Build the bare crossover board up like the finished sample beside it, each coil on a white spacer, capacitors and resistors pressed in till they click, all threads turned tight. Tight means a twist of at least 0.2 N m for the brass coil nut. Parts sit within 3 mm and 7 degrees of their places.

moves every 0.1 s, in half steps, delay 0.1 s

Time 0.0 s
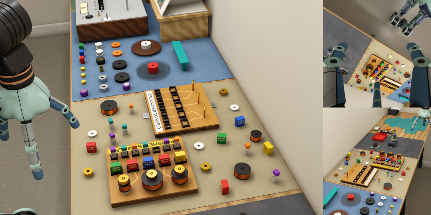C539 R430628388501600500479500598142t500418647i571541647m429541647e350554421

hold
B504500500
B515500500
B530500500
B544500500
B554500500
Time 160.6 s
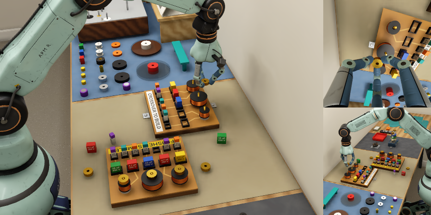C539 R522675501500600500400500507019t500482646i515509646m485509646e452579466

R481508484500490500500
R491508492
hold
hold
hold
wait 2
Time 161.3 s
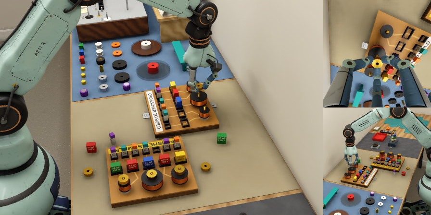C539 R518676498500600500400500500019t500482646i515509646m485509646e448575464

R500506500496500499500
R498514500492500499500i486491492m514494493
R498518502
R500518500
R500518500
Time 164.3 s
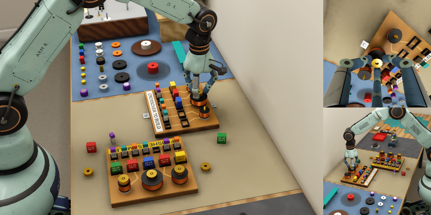C539 R518681497500600500403500476024t500480647i518510647m483510647e450576464

Rt500505500i495497500m505497500
Rt500502499i498499499m502499499
Rt500507496i490494494m510494494
Rt500514493i483490489m518489489
Rt500518491i479487486m522487486
R500498500500524500500m521487487
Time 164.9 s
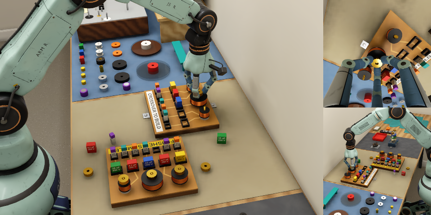C539 R518682497500600500403500476019t500482646i515509646m485509646e450576464

R500498500500568500500m520487487
R500498500500600500500
R500498500500608500500
R500498500498610500500
R500498500498610502500
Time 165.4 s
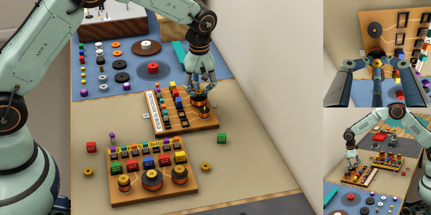C539 R518682498500600500413500549018t500482646i515509646m486509646e450576464

R500498500500610500500
R500498498500610500500
R498498498500610500500
R498498500498610500500
R498498500498608500500m519486487
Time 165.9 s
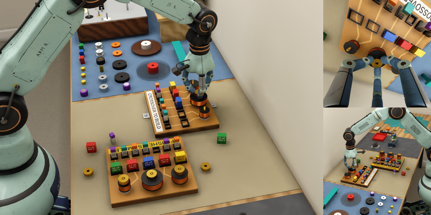C539 R518682498500600500497500600018t500482646i515509646m486509646e450576464

R498498500500612500500
R498498500500610500500
R498498500500610502500
R498498500500610502500
R498498500500610500500
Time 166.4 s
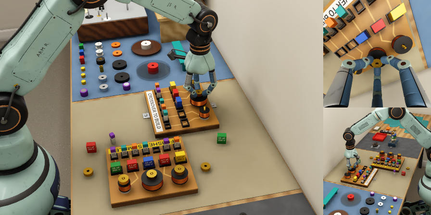C539 R519682497500600500585500553018t500482646i515509646m486509646e450577464

R498498500498610500500
R498498502498610500500
R498498502500610500500
R498498502500610500500i481487488m519485487
R498498502498612500500
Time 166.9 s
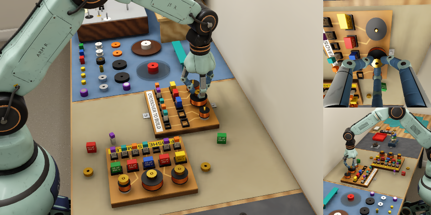C539 R519682497500600500589500454018t500482646i515509646m486509646e450577464

R498498502498608500500
R498496502500610500500
R498496502500612498500
R500498502498610500500
R500498502498608500500
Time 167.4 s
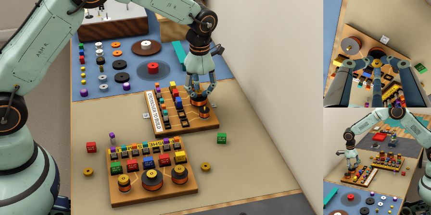C539 R518682497500600500506500400018t500482646i515509646m486509646e450576464

R500496502498612500500
R500496502500610500500
R500498502500584500500
R500496502500540500500
hold
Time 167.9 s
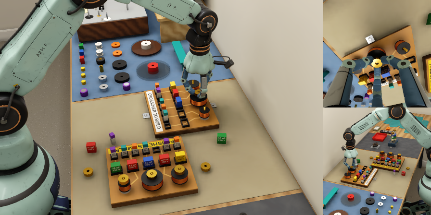C539 R518682497499600500426500433018t500482646i515509646m486509646e450577464

hold
R500498502500496498500t500513493i485490491m514488491
R502498502500484498500t500505498i495496497m505496497
R502498502500448500500t500499500i501500500m499501500
R500500502500412500500t500497500i503501500m498502500
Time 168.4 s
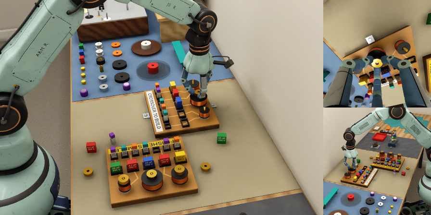C539 R518682497500600500431500427020t500482646i515510646m485509647e450576464

R500500500500392500500t500495500i504501500m497502500
R500500500500392500500
R500500500502392500500m497501500
R500500500502394502500i501501500
R500500498500390500500m498501500
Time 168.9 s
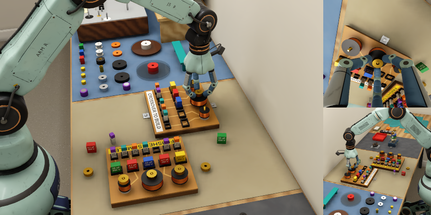C539 R518682498500600500523500403029t500477646i520511647m481512647e450576464

R500502500500392500500
R500500500502392500500i501500500m499500500
R500500500502390500500t500499500
R500500500500392500500
R500500500500392500500
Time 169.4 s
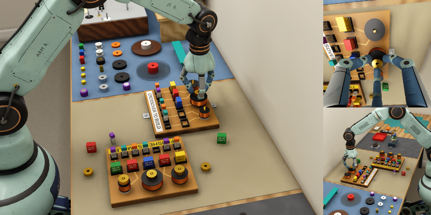C539 R518682497500600500595500469031t500476646i521512647m480512647e450576464

R500500500502392500500
R500500500502392500500
R500500500500392500500
R500500500500390500500
R500500500500390500500
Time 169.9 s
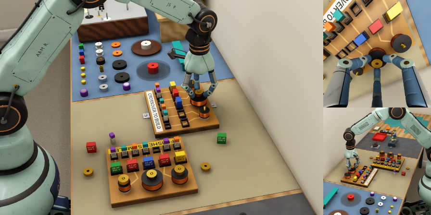C539 R518682498500600500576500565032t500476646i521512647m480512647e450576464

R500500500500394500500
R500500500500392500500
R500500500500392500500
R500500500502392500500
R500500500502394500500
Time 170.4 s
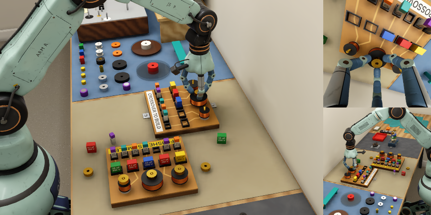C539 R518682498500600500484500599032t500476646i521512647m480512647e450576464

R500500500500392500500
R500500500500390500500
R500500500500392500500
R500500500500392500500
R500500500502392500500
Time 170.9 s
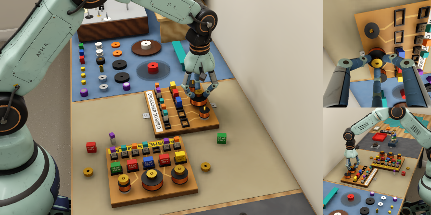C539 R518682497500600500408500539032t500476646i521512647m480512647e450577464

R500500500502398500500
R500500500500438500500
R500500500500478500500
hold
hold
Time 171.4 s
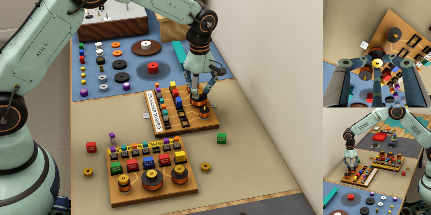C539 R518682497500600500402500481032t500476646i521512647m480512647e450577464

Rt500505500i496498500m504497500
hold
Rt500505500i496498500m504498500
Rt500505500i496498500m505498500
Rt500502500i499500500m505498500
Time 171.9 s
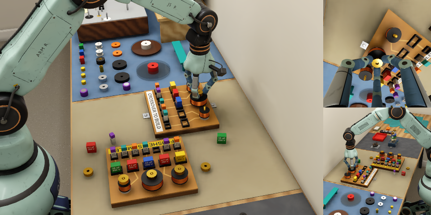C539 R518682497500600500402500481022t500481647i517510647m483510647e450577464

Rt500503498i495497497m505497497
Rt500510495i487492492m512492492
Rt500515492i481489488m518489488
R500498500500508500500i482489490
R500498500500546500500
R500498500498586500500
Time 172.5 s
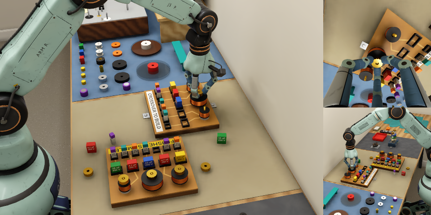C539 R518682498500600500401500487019t500482646i516509646m486509646e450577464

R500498500498606500500t500515493i482489489m517488489
R500498500498608500500t500516492i480488488m519487488
R500498500500608500500
R500498500500610500500
R500498500498610500500
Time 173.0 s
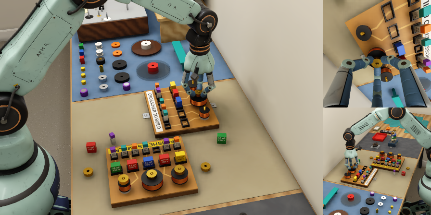C539 R518682498500600500434500575018t500482646i515509646m486509646e450577464

R498498500498610500500
R498498500500608500500
R498498500500610500500
R498498500498612500500
R498498500498608500500
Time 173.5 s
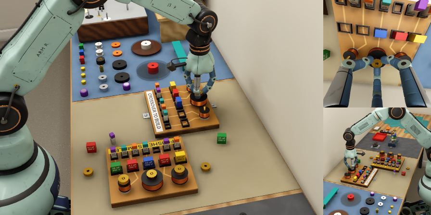C539 R519682497500600500532500595018t500482646i515509646m485509646e450577464

R498498500500608500500i482488489m519487488
R498498500500608500500
R498498500500610500500
R498498502500610500500
R498498502500608500500
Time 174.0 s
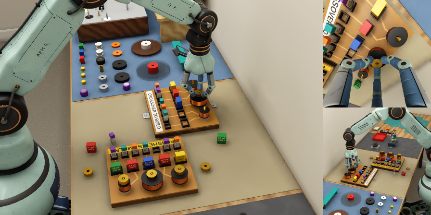C539 R519682497500600500597500522018t500482646i515509646m485509646e450577464

R498498502500610500500
R498498502500610500500
R498498502500608500500
R500498502500608500500
R500498502498610502500
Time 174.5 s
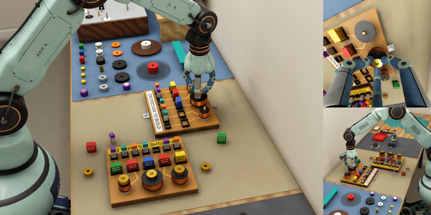C539 R518682497500600500570500428018t500482646i515509646m485509646e450576464

R500496502498610502500
R500498502500608500500i482487489m518486488
R500498502500610498500
R500496502498608500500
R500496502498610500500
